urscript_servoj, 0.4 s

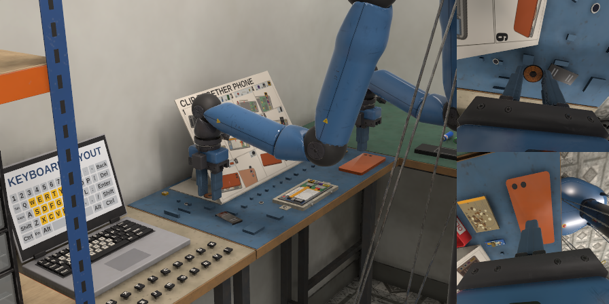R joints 11 -15 122 0 -107 -101, 333 -264 60, 0 0 -100, -100 1 0, 0. L joints 5 9 95 0 -104 84, 491 256 53, 1 0 -100, -100 1 -1, 35. Torso joints 771. Base. Camera -528 1428 706, 60 -73 -33, -78 -62 -3
servoj([0.1891, -0.2585, 2.1277, -0.0012, -1.8716, -1.7544]) # right
rq_move(255) # right
servoj([0.0959, 0.1607, 1.6610, -0.0019, -1.8144, 1.4683]) # left
rq_move(159) # left
set_torso([0.771])
set_base([0.000, 0.000, 0.0000])

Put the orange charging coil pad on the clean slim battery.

servoj([0.1911, -0.2570, 2.1254, -0.0006, -1.8714, -1.7564]) # right
servoj([-0.0100, -0.0167, 1.8899, 0.0003, -1.8759, 1.5232]) # left
rq_move(173) # left
set_base([0.000, 0.000, 0.0001])
